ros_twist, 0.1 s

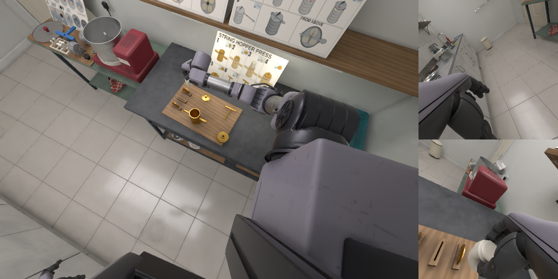R 489 -578 163, 0 -1 -100, 87 -50 1, 26, tips 14 25 124, 22 66 125, 5 67 125, -11 41 63, -27 38 57. L 593 425 151, 0 0 -100, -100 0 0, 96, tips 15 12 123, 26 -105 124, 5 -106 125, -16 -106 122, -40 -102 103. Base. Camera 178 -49 892, 11 -29 -95, -94 -34 0

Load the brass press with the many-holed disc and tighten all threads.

right_twist: {linear: {x: -0.104, y: 0.187, z: 0.096}, angular: {x: 0.00, y: 0.00, z: 0.00}}
right_gripper: {position: 0.024}
right_thumb: {thumb_x: 0.000, thumb_y: 0.000, thumb_z: 0.000}
right_index: {index_x: 0.000, index_y: 0.000, index_z: 0.000}
right_middle: {middle_x: 0.000, middle_y: 0.000, middle_z: 0.000}
right_ring: {ring_x: 0.000, ring_y: 0.000, ring_z: 0.000}
right_little: {little_x: 0.000, little_y: 0.000, little_z: 0.000}
left_twist: {linear: {x: 0.000, y: 0.000, z: 0.000}, angular: {x: 0.00, y: 0.00, z: 0.00}}
left_gripper: {position: 0.096}
left_thumb: {thumb_x: 0.000, thumb_y: 0.000, thumb_z: 0.000}
left_index: {index_x: 0.000, index_y: 0.000, index_z: 0.000}
left_middle: {middle_x: 0.000, middle_y: 0.000, middle_z: 0.000}
left_ring: {ring_x: 0.000, ring_y: 0.000, ring_z: 0.000}
left_little: {little_x: 0.000, little_y: 0.000, little_z: 0.000}
cmd_vel: {linear: {x: 0.000, y: 0.000}, angular: {z: 0.00}}
